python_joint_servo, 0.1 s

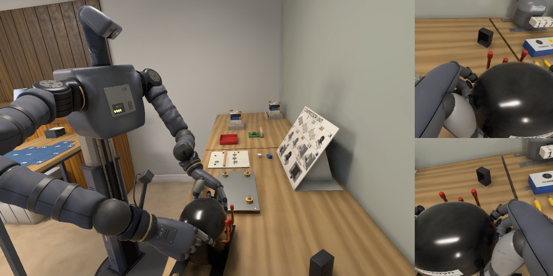R joints 69 60 -98 84 131 -20 0, 589 -247 117, -7 69 -72, 100 3 -7, 52, tips -4 4 121, 11 98 123, 6 44 70, -10 41 62, -21 40 56. L joints 32 1 -55 87 -3 -61 98, 572 -141 110, 19 -65 -73, -94 -35 6, 54, tips -5 -1 121, 11 -95 124, 6 -44 70, -10 -41 63, -22 -40 57. Torso joints 766. Base. Camera 874 -627 538, -48 82 -32, 88 48 -8
right.servo_j([1.205, 1.048, -1.705, 1.471, 2.293, -0.345, 0.005])
right.gripper.move(0.052)
right.move_thumb(-0.004, 0.004, 0.121)
right.move_index(0.011, 0.098, 0.123)
right.move_middle(0.006, 0.044, 0.070)
right.move_ring(-0.010, 0.041, 0.062)
right.move_little(-0.021, 0.040, 0.056)
left.servo_j([0.565, 0.017, -0.964, 1.512, -0.046, -1.070, 1.715])
left.gripper.move(0.054)
left.move_thumb(-0.005, -0.001, 0.121)
left.move_index(0.011, -0.095, 0.124)
left.move_middle(0.006, -0.044, 0.070)
left.move_ring(-0.010, -0.041, 0.063)
left.move_little(-0.022, -0.040, 0.057)
torso.move(0.766)
base.move(0.000, 0.000, 0.000)

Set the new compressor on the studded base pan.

right.servo_j([1.226, 1.053, -1.716, 1.523, 2.280, -0.323, 0.027])
right.gripper.move(0.036)
right.move_thumb(0.015, 0.021, 0.124)
right.move_index(0.016, 0.071, 0.125)
right.move_middle(0.006, 0.044, 0.069)
left.servo_j([0.570, 0.004, -0.968, 1.542, -0.052, -1.072, 1.720])
left.gripper.move(0.039)
left.move_thumb(0.014, -0.016, 0.125)
left.move_index(0.015, -0.075, 0.125)
left.move_middle(0.006, -0.044, 0.071)
left.move_ring(-0.010, -0.041, 0.062)
left.move_little(-0.021, -0.039, 0.057)
torso.move(0.768)
